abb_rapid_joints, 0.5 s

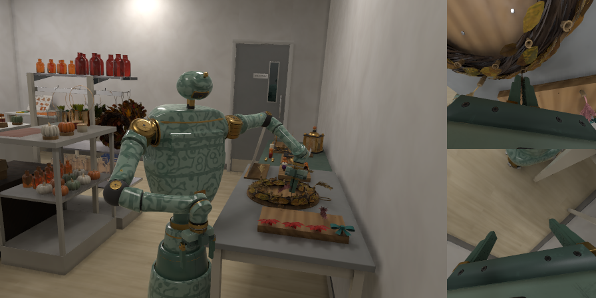R joints 54 39 -71 100 91 -104 89, 433 -194 29, 0 0 -100, 0 100 0, 110. L joints 75 108 -102 104 125 -68 -76, 236 541 98, 4 -25 -97, 99 16 0, 6. Torso joints 375. Base. Camera 1323 -789 683, -77 60 -22, 61 79 4
T_ROB_R: MoveAbsJ [54.0,39.4,-71.3,100.0,90.6,-104.2,89.0], vmax, fine, tool0;
T_ROB_R: g_MoveTo 110.0;
T_ROB_L: MoveAbsJ [75.2,108.0,-102.5,104.0,124.6,-67.7,-75.7], vmax, fine, tool0;
T_ROB_L: g_MoveTo 5.9;
Set_torso [375.0];
Set_base [0.0,0.0,0.0];

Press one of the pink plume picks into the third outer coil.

T_ROB_L: MoveAbsJ [74.8,106.5,-104.5,102.9,124.0,-64.9,-77.1], vmax, fine, tool0;
T_ROB_L: g_MoveTo 4.5;
Set_base [-0.1,0.1,0.0];
